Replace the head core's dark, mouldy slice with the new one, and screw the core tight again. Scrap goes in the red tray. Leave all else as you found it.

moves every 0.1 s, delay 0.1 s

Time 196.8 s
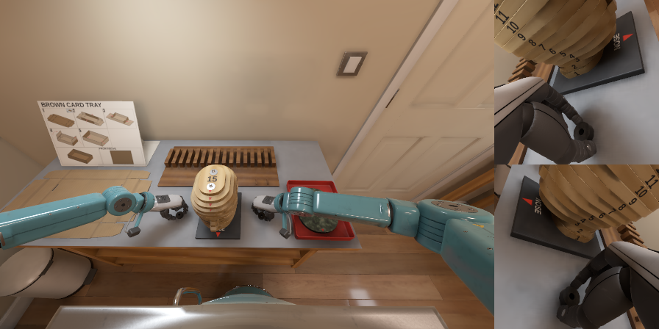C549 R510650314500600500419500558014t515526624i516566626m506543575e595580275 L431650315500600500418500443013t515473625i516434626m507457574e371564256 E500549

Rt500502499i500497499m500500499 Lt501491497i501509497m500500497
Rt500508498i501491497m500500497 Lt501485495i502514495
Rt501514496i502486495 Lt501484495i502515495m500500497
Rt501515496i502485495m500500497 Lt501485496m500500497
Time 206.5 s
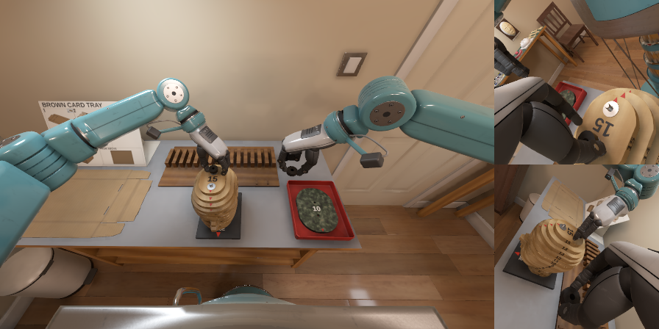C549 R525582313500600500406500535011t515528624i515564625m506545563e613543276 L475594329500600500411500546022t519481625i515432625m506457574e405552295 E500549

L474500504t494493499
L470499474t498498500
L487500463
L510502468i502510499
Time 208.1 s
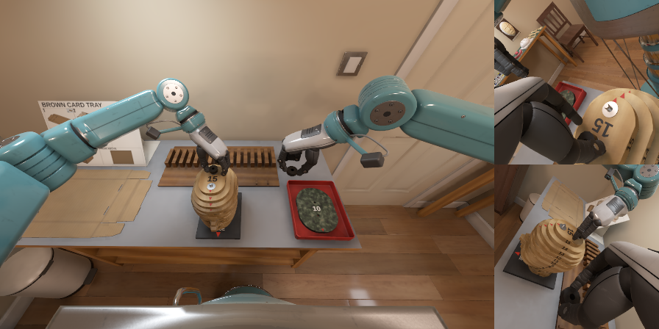C548 R525582314500600500406500535011t515528624i515564625m506545563e613543276 L475594329500600500411500546022t520481625i515431625m506456574e405553295 E500549

Rt502516495i502487496 L475501505t494493499
L470500474t498498499
L487500462
L510501469i502510499
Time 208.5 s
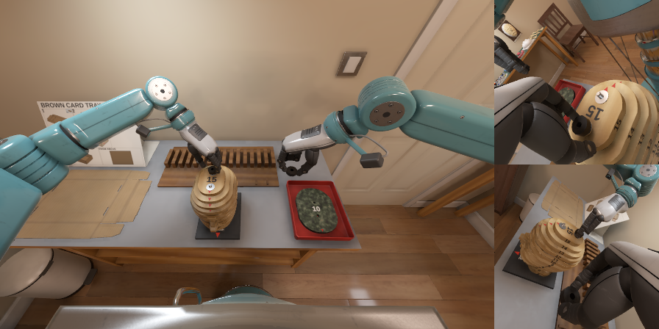C549 R525582314500600500406500535011t516529624i515565625m506545563e613543276 L466594323500600501411500546018t515475624i515427626m506456574e396554289 E500549

L528500497e515499510
L531501527i500501500e535497521
L512500537e530495517
L490500532t492495500
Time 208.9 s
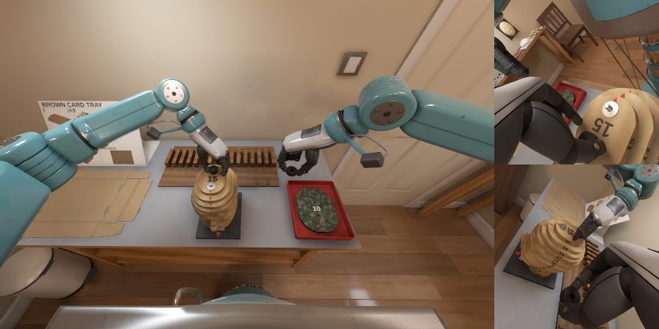C548 R525581314500600500406500535011t516529624i515565625m506545563e613543276 L475594329500600500411500546022t520481625i515431626m506456574e405553295 E500549

Rt500514496i502485496 L474501505t493493499
L470500474t498498500
L487500462
L510501468i502510499
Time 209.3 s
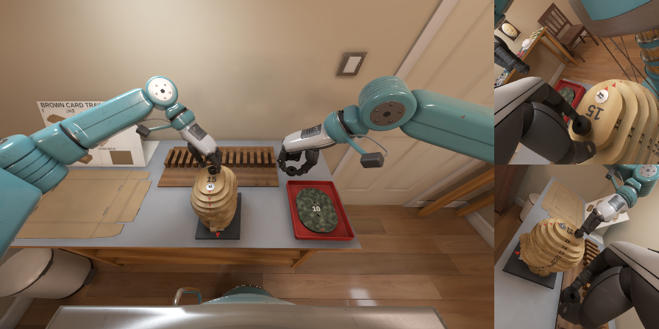C549 R525582313500600500406500535011t515529624i515565625m506545563e613543276 L466594325500600500411500546020t515475624i514424626m506456574e398553291 E500549

L527500496
L531501527i500501500e535496521
L512501537e529493517
L489500532t492494499
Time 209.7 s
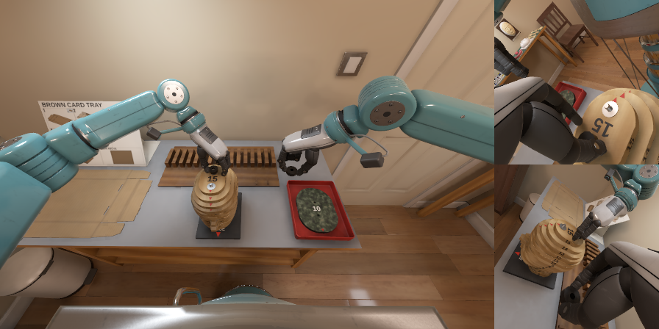C548 R525581314500600500406500535011t515529624i515565625m506545563e613543276 L475594327499600500411499546025t525484625i515432626m506456574e402554294 E500549

L474501505t493493499
L470499474t498498500
L487500462
L510501468i502510499
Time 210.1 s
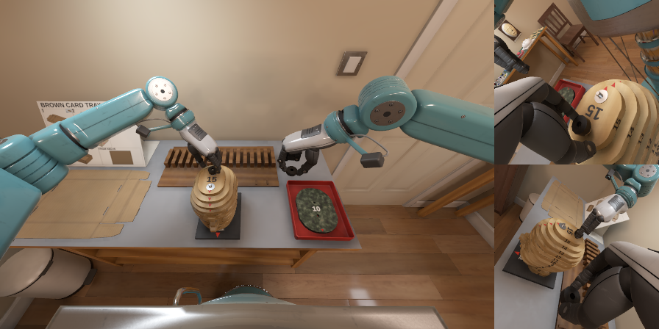C549 R525582313500600500406500535011t515529624i515565625m506545563e613543276 L466595325500600500411500546020t515475625i514424626m506456574e398553291 E500549

L528500496i501505499
L531501527i500501500e535496521
L512500538
L489500532t492495499
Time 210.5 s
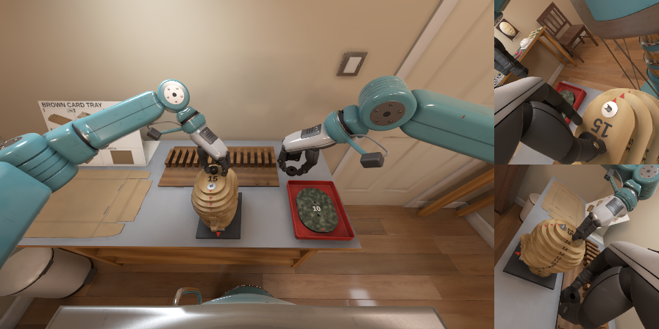C548 R525581314500600500406500535011t515529624i515565625m506545563e613543276 L475594329500600500411500546022t521481626i515431626m506456574e405553295 E500549

L475501505t492492498
L470500474t497498499
L483499466t498500500
L499501476i502510498
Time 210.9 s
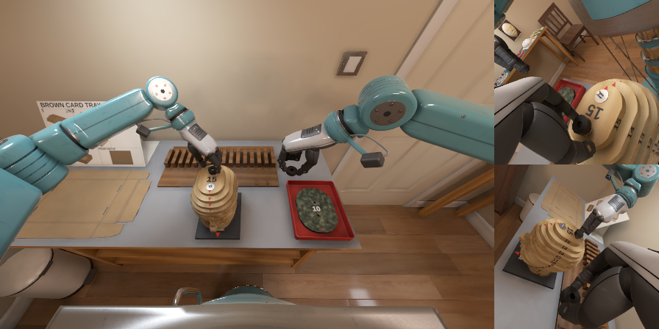C549 R525581313500600500406500535011t515529624i515565625m506545563e613543276 L466595324500600501411500546018t515474624i514427626m506456574e395554289 E500549

L513500498i501506499
L516501512i500501500
L510500513
L503500506
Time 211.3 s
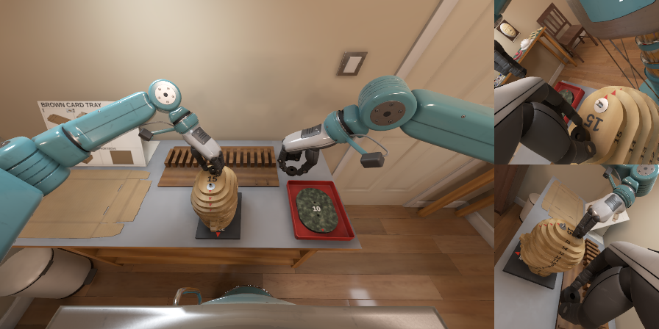C549 R525581313500600500406500535011t515529624i515565625m506545563e613543276 L471595325500600500411500546016t515475624i515431626m506456574e400554292 E500549

hold
hold
L500497500
L497485500500499500500t501503500i500497500e496489500
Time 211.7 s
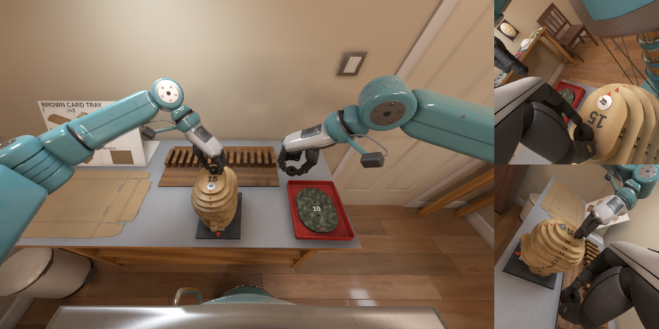C549 R525581313500600500406500535011t515529624i515565625m506545563e613543276 L471594326500600500411500546016t515475624i515431626m506456574e400554292 E500549

L491473499500496500500
L476475495500489500500
R498500500500499500500 L460485491499483500500t500501500
R490500500500495500500 L450493489499480500500
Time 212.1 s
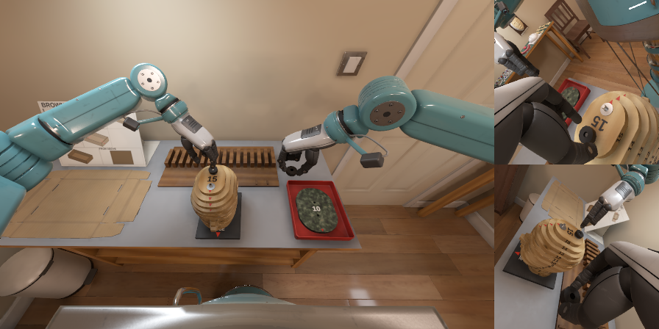C549 R525582314500600500406500535011t515529624i515565625m506545563e612543276 L461585324500600500406500533021t515478624i515428626m506456574e390549287 E500549

R482501500501491500500 L448496489500479500500
R474502500500487500500 L449496490500478500500
R468502500500483500500 L450496489500478500500e464489454
R462501501500480500500 L450496489500479500500
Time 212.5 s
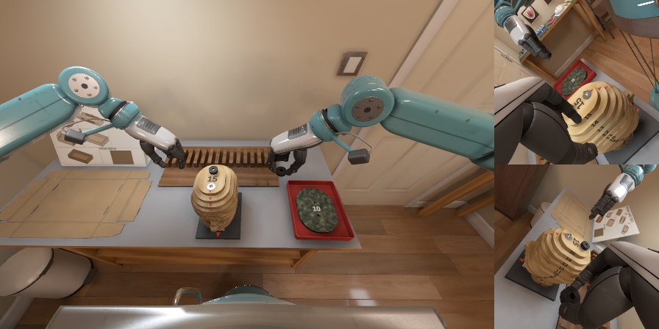C549 R515582314500600500401500517011t515529624i515565625m506545563e604544284 L440583320500600500400500502021t515478624i515428626m506456574e373547268 E500549

R458502500500479500500 L452496490500480500500
R456502500500478500500 L458497491499482500500
R456502500501478500500 L464497493499484500500
R456502501501478500500 L471497495500488500500
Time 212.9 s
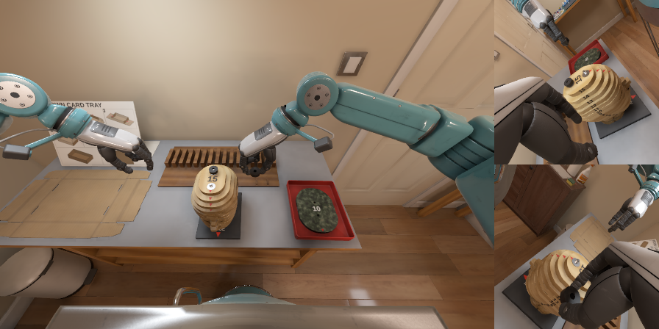C549 R499583314500600500401500489011t515529624i515565625m506545563e591546293 L423582316500600500403500477021t515478624i515428626m506456574e365543254 E500549

R456502501500477500500e447499517 L478499495500491500500
R457502501500478500500 L488499497500495500500
R459502500501479500500
R464503500500481500500
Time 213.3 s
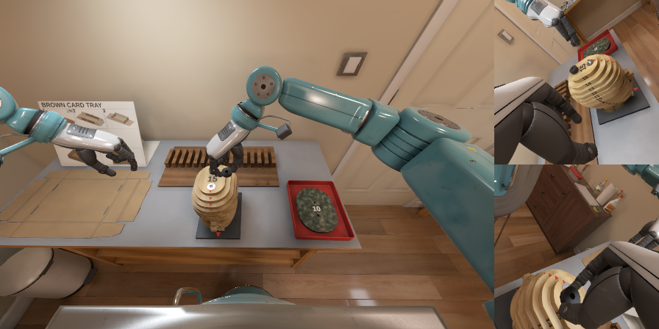C549 R481584314500600500410500457011t515529624i515565625m506545563e569546301 L415582315500600500406500466021t515478624i515428626m506456574e362541245 E500549

R470505500500485501500
R480509500501490501500
R489511500501494500500
R495508501
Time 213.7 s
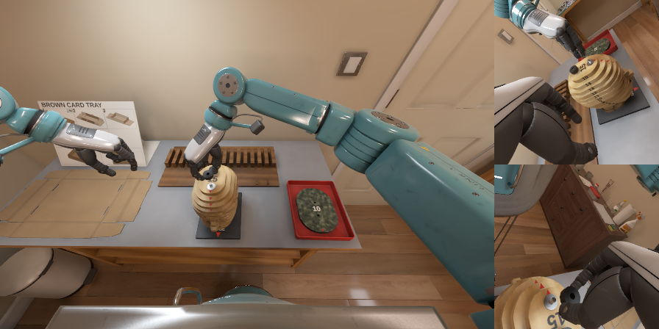C549 R469587314500600500420500439011t515529624i515565625m506545563e550548301 L416581315500600500406500467021t515478624i515428626m506456574e362541246 E500549

hold
R500500500
hold
R501500500
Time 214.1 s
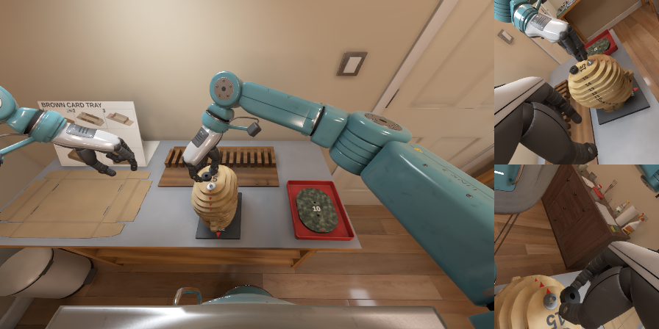C549 R469588314500600500421500439011t515529624i515565625m506545563e549548301 L416581315500600500406500467021t515478624i515428626m506456574e362541246 E500549

R502501499
R503502497
R504503496
R504503497
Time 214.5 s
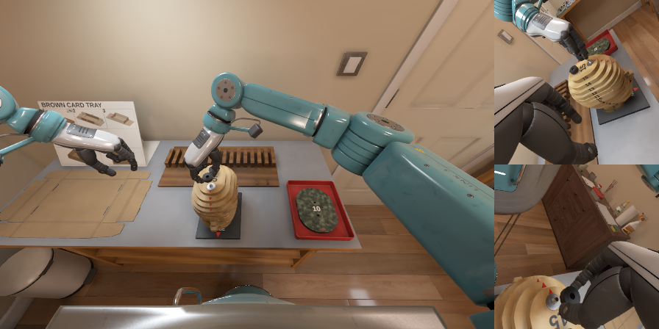C549 R470589313500600500421500439011t515529624i515565625m506545563e551549301 L416581315500600500406500467021t515478624i515428626m506456574e362541246 E500549

R504503497
R502504498
R501505499
R500506500
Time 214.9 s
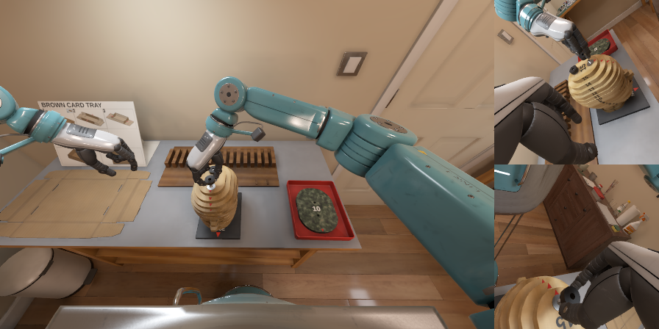C549 R471590313500600500421500439011t515529624i515565625m506545563e552550301 L416581315500600500406500467021t515478624i515428626m506456574e362541246 E500549

R500506500
R500505500
R500504500
R500504500
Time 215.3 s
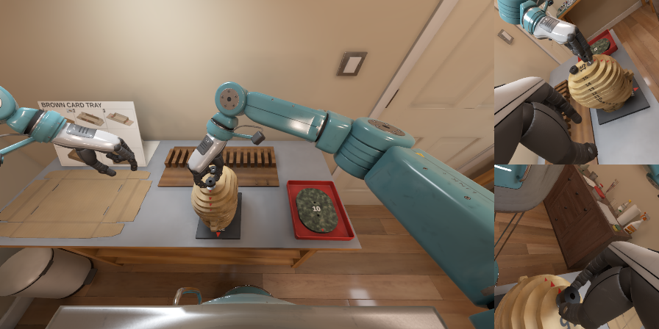C549 R471592312500600500421500439011t515529624i515565625m506545563e552551301 L416581315500600500406500467021t515478624i515428626m506456574e362541246 E500549

R500505500
R500500500
hold
hold
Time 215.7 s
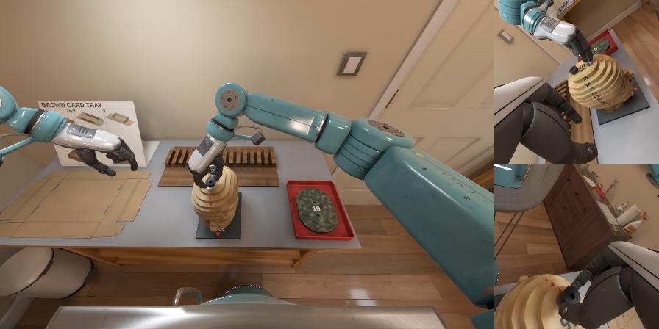C549 R471592312500600500421500439011t515529624i515565625m506545563e552551301 L416581315500600500406500467021t515478624i515428626m506456574e362541246 E500549

hold
hold
hold
R500497500
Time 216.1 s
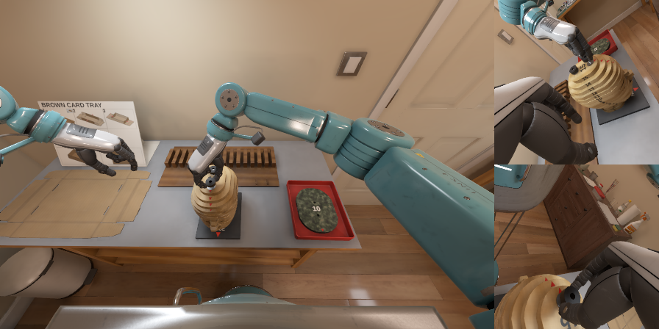C549 R471592312500600500421500439011t515529624i515565625m506545563e552551301 L416581315500600500406500467021t515478624i515428626m506456574e362541246 E500549

R499493501t500514496i503484495
R497490502
R496491503
R496493504
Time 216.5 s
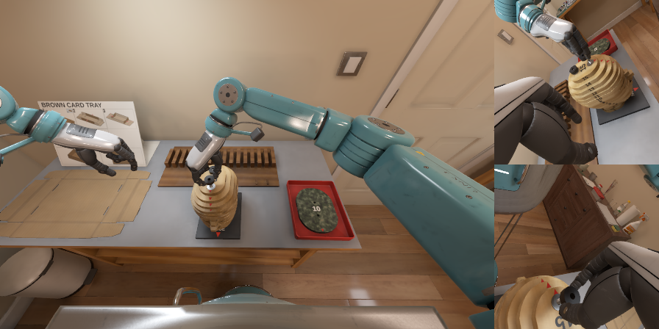C549 R470589313500600500421500439011t514529624i516565625m506545563e551549301 L416581315500600500406500467021t515478624i515428626m506456574e362541246 E500549

R496495505
hold
hold
hold
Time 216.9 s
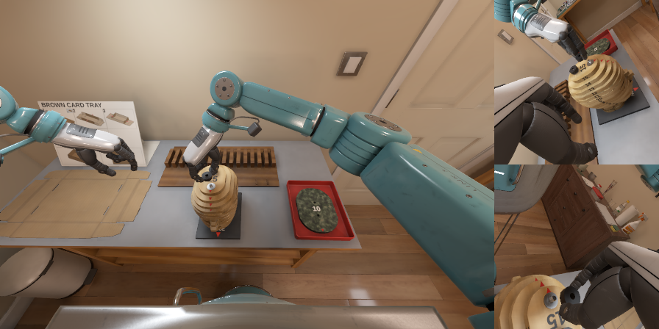C549 R469588314500600500421500439011t514529624i516565625m506545563e549549301 L416581315500600500406500467021t515478624i515428626m506456574e362541246 E500549

hold
R501501499
R502503497
R503503496
R504503496
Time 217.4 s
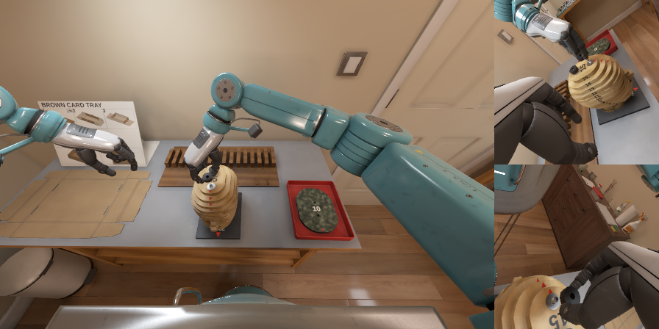C549 R469589314500600500421500439011t514529624i516565625m506545563e550549301 L416581315500600500406500467021t515478624i515428626m506456574e362541246 E500549

R503504497
R502505498
R501505499
R500505500
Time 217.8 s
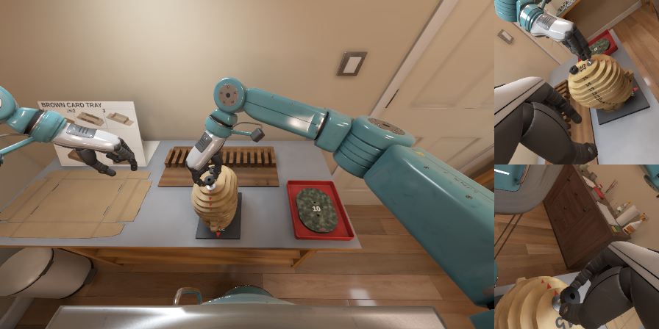C549 R471590312500600500420500439011t514529624i516565625m506545563e552550301 L416581315500600500406500467021t515478624i515428626m506456574e362541246 E500549

R500505500t502514496
R500505500
R500505500
R500505500
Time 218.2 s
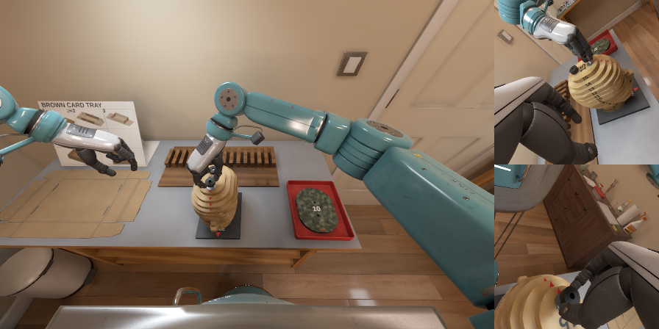C549 R471593312500600500421500439011t515529624i516565625m506545563e552552301 L416581315500600500406500467021t515478624i515428626m506456574e362541246 E500549

R500505500
R500503500
hold
hold
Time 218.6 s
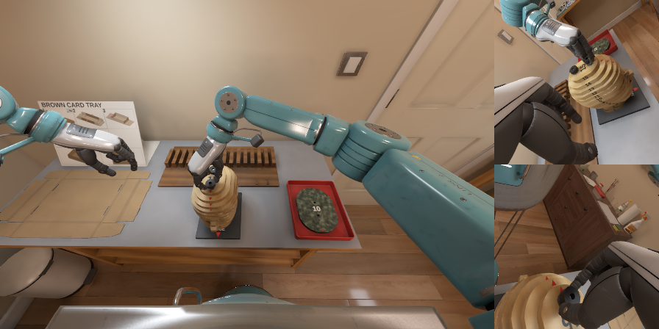C549 R471594312500600500421500439011t515529624i516565625m506545563e552553300 L416581315500600500406500467021t515478624i515428626m506456574e362541246 E500549

R501500500500519500500
R501500500500539500500e533497501
R501500500500547500500
R501500500500547500500
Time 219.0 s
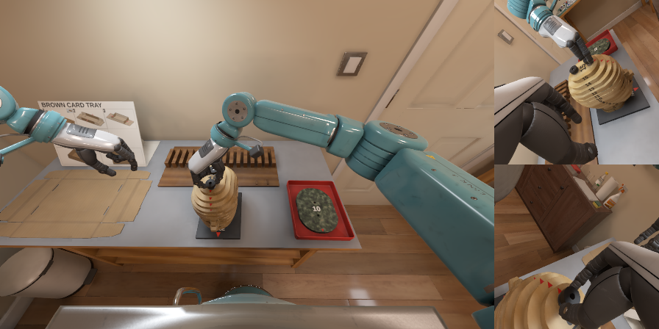C549 R470594312501600500402501479011t514529624i516565625m506545563e561551301 L416581315500600500406500467021t515478624i515428626m506456574e362541246 E500549

R501500500500547500500
R501500500500546501500
R501500500500547501500
R501500500500549500500
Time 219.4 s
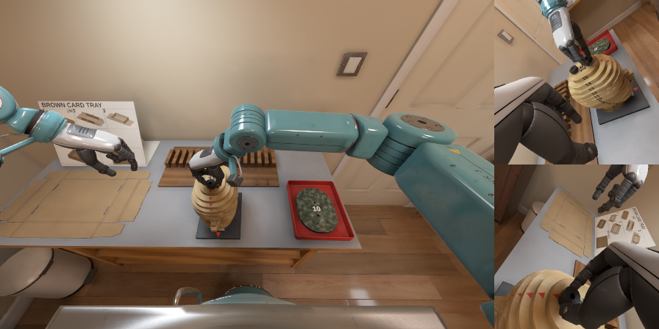C549 R471594312500600500410500545011t514529624i516565625m506545563e566549301 L416582315500600500406500467021t515478624i515428626m506456574e362541246 E500549

R501500500500549499500
R501500500500549500500t503513496
R501500500501550500500e461502500
R501500500501548499500e457498498
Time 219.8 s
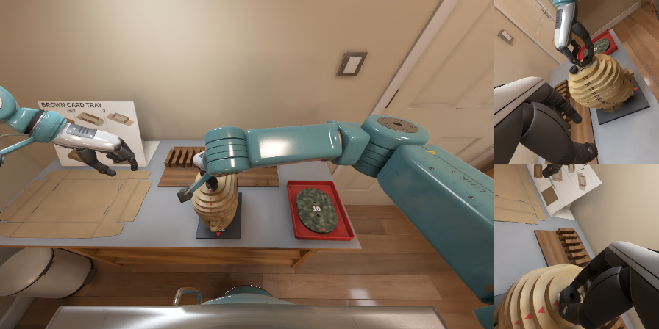C549 R470594312499600500461500592011t516529624i516565625m506545563e554550301 L416581315500600500406500467021t515478624i515428626m506456574e362541246 E500549

R500498500500533499500e469492498
R500496500500515499500e486488500
R501496500e496491501
hold
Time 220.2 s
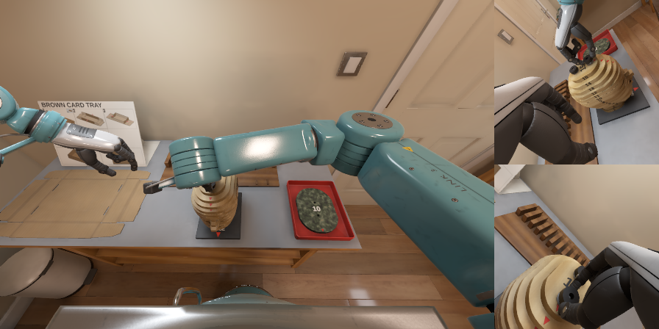C549 R471594312500600500490500600011t516529624i516565625m506545563e546547301 L416581315500600500406500467021t515478624i515428626m506456574e362541245 E500549

hold
R500500499
hold
hold
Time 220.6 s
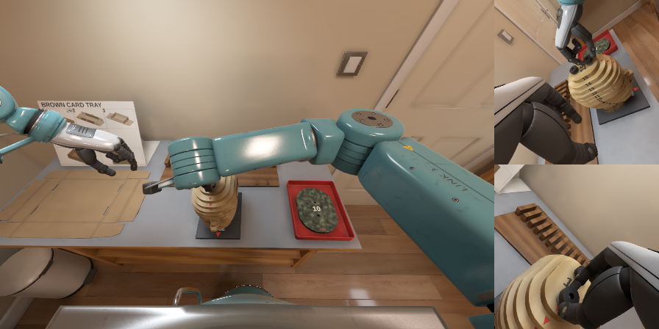C549 R471594312500600500490500600011t516529624i516564625m506545563e545547301 L416581315500600500406500467021t515478624i515428626m506456574e362541245 E500549

hold
R500500500
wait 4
Rt501508498i501492498
Rt500501500i500499500
Rt500499500i500501500
Rt500499500i500501500
Rt500498500i500501500
Ri500501500
hold
Rt500501500
R500500500500490500500t500501500i500501500m500500501
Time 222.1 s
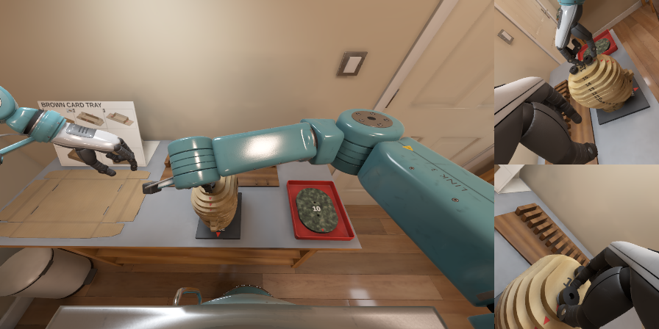C549 R470594312500600500490500600015t516526624i516567626m506545563e545547301 L416581315500600500406500467021t515478624i515428626m506456574e362541246 E500549

R500500500500470500500t499500500m500499505
R500500501500455500500m500500506
R500500501500449500500t499499500m500500506e541495501
R500499500500448501500m500500502
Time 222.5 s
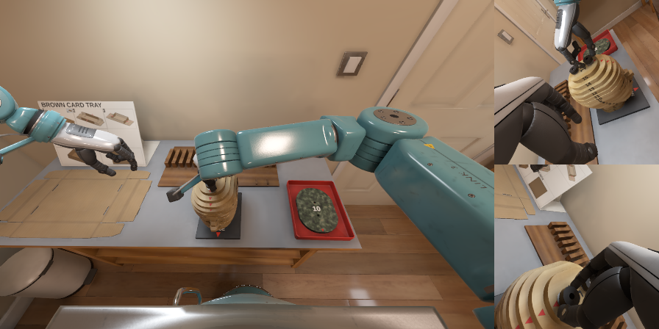C549 R470594313501600500447500585016t515526624i516568626m506544568e554546302 L416581315500600500406500467021t515478624i515428626m506456574e362541246 E500549

R500499500499449501500m500500502
R500500501499451501500m500500502e517493499
R500499502500454501500
R500499501500456501500m500500502
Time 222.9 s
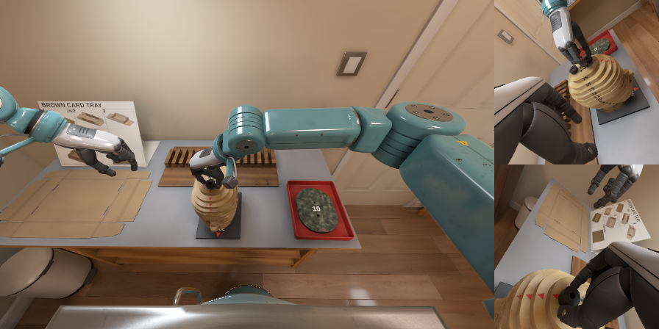C549 R471594313501600500404501528016t515525624i516568626m507544571e566544301 L416582315500600500406500467021t515478624i515428626m506456574e362541246 E500549

R499500500500455500500m500500502
R499500499500454500500
R503500492500466501500m500500502
R508500483500484501500
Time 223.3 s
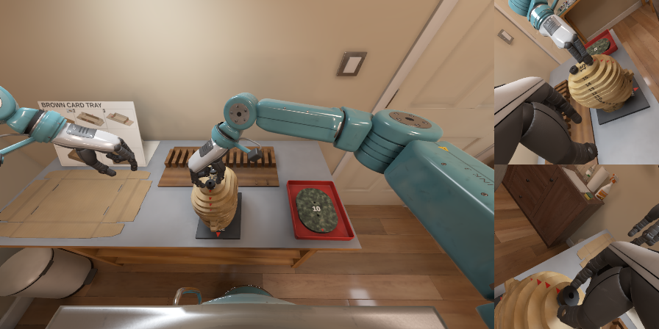C549 R471594311500600500408500462016t515525624i516569626m507544573e560549301 L416582315500600500406500467021t515478624i515428626m506456574e363541245 E500549

R514500486
R517500498
R506501518
R488501537e473496503
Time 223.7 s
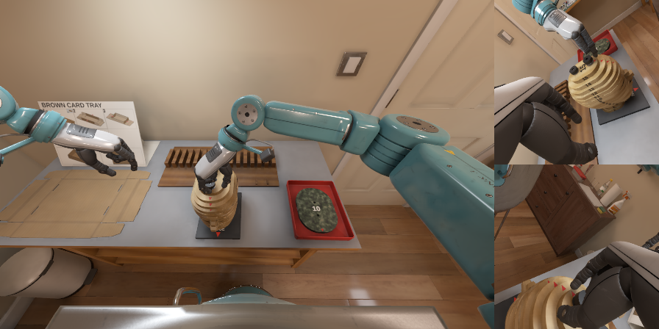C549 R475594311499600500409499459016t515525624i516569626m507544574e563549301 L416581315500600500406500467021t515478624i515428626m506456574e362541246 E500549

R474500531i499500499
R469501513
R482501480i499496499
R505500459i499499500
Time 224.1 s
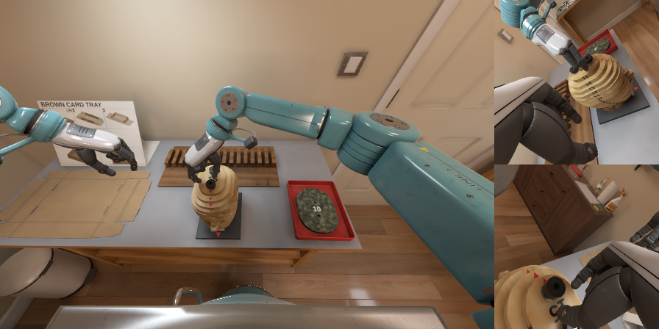C549 R466594314500600499409500458016t515525624i515569625m507544574e553548301 L416581314500600500406500467021t515478624i515428626m506456574e363541245 E500549

R524500469
R532500490t511506500e532499499
R518500520t506506500
R495500540t501502500
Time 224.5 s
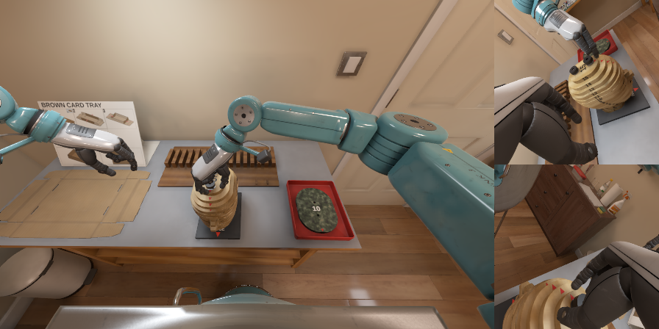C548 R475594311499600500409499459017t516525624i515569625m507544574e563548301 L415581315500600500406500467021t515478624i515428626m506456574e362541246 E500549

R475501532i500499500
R469502512t499499500
R482501479
R505499459e520496501
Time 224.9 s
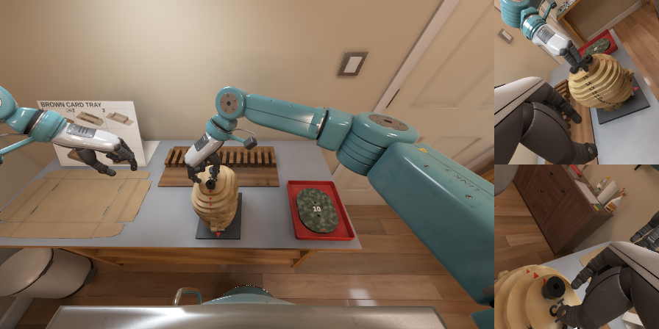C549 R466594314500600500409500459017t515525624i515569625m507544574e553549301 L416581315500600500406500467021t515478624i515428626m506456574e363541245 E500549

R524499469
R532500490t511507500
R518500520t506507500
R495500540t502502500
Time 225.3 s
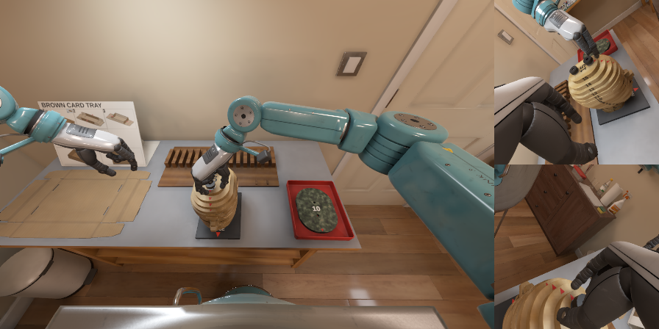C548 R475594309499600501409500459018t515524624i515569625m507544574e563548301 L416581315500600500406500467021t515478624i515428626m506456574e362541246 E500549

R476501532t499500500
R470502512t499499500i499491499
R482501479e491496501
R505499459i500499500e521496501
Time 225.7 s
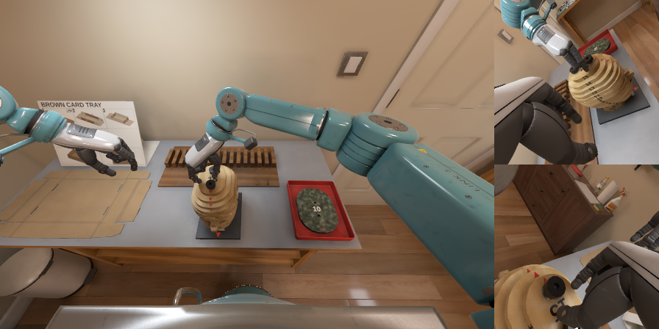C549 R466594314500600500409500459017t515524624i515568625m507544574e553548301 L416581315500600500406500467021t515478624i515428626m506456574e363541245 E500549

R524499469e534498500
R532500490t510507500e533502498
R518500520e510500500
R495500540t501502500
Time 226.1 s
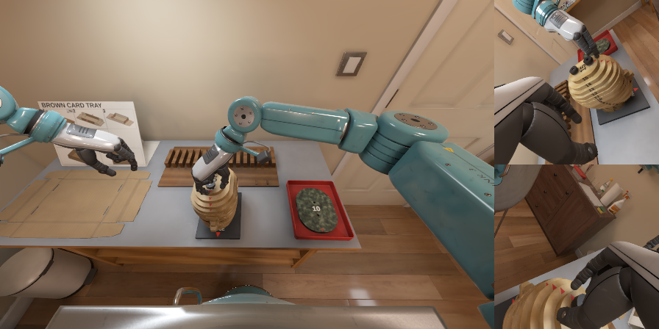C548 R475594309500600500409500459017t515524624i515568626m507544574e563548301 L416581315500600500406500467021t515478624i515428626m506456574e362541246 E500549

R475500532
R469502512501501499500
R482501479
R505499459
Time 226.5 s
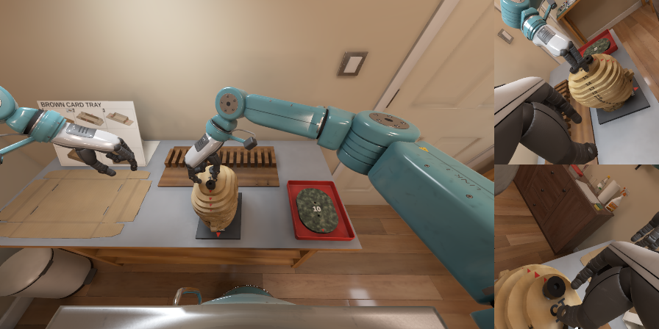C549 R466595316500600500409500458017t515525624i515569626m507544574e552548301 L416581314500600500406500467021t515478624i515428626m506456574e362541245 E500549

R524499469e535498500
R532500490t511507500e533499499
R518500520e512501499
R495501540t501502500e480501501
